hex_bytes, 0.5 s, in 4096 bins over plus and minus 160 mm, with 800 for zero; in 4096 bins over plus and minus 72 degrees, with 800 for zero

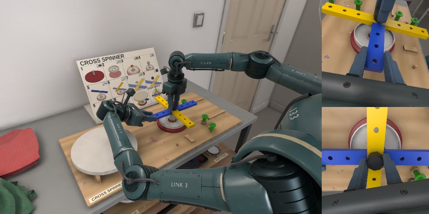R 71 475 755, 0 100 1, 67 -1 74, 29. L -22 493 690, 75 44 49, 55 -1 -83, 30. Base. Camera 588, 2 54 84, 100 -3 0

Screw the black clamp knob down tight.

7FF803802800803E23FFC800800800800800800C3F800800800
